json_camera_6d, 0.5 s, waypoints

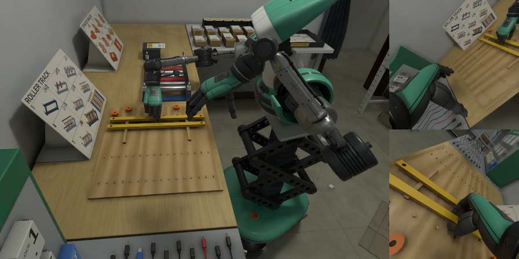R -160 -55 1155, -4 79 61, 10 61 -78, 14, tips 15 27 124, 15 67 126, 6 44 74, -10 40 66, -21 39 60. L 48 -44 718, -4 79 62, 100 6 -2, 96, tips 15 12 123, 21 -106 124, 4 -106 125, -13 -107 122, -28 -104 102. Base. Camera 710, 4 -78 -62
{"right": {"position": [-0.160, -0.055, 1.155], "rotation": [0.994, -0.033, 0.103, 0.102, 0.613, -0.783], "gripper": 0.014, "thumb": [0.015, 0.027, 0.124], "index": [0.015, 0.067, 0.126], "middle": [0.006, 0.044, 0.074], "ring": [-0.010, 0.040, 0.066], "little": [-0.021, 0.039, 0.060]}, "left": {"position": [0.048, -0.044, 0.718], "rotation": [0.054, -0.614, 0.788, 0.998, 0.063, -0.019], "gripper": 0.096, "thumb": [0.015, 0.012, 0.123], "index": [0.021, -0.106, 0.124], "middle": [0.004, -0.106, 0.125], "ring": [-0.013, -0.107, 0.122], "little": [-0.028, -0.104, 0.102]}, "base": [0.000, 0.000, 0.000]}

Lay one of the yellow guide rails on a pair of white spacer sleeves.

{"right": {"position": [-0.160, -0.055, 1.155], "rotation": [0.994, -0.033, 0.104, 0.102, 0.613, -0.784], "gripper": 0.006, "thumb": [0.015, 0.032, 0.124], "index": [0.015, 0.061, 0.126], "middle": [0.006, 0.044, 0.074], "ring": [-0.010, 0.040, 0.065], "little": [-0.021, 0.039, 0.060]}, "left": {"position": [0.048, -0.044, 0.718], "rotation": [0.054, -0.614, 0.788, 0.998, 0.063, -0.019], "gripper": 0.096, "thumb": [0.015, 0.012, 0.123], "index": [0.021, -0.106, 0.124], "middle": [0.004, -0.106, 0.125], "ring": [-0.013, -0.107, 0.122], "little": [-0.028, -0.104, 0.102]}, "base": [0.000, 0.001, 0.000]}
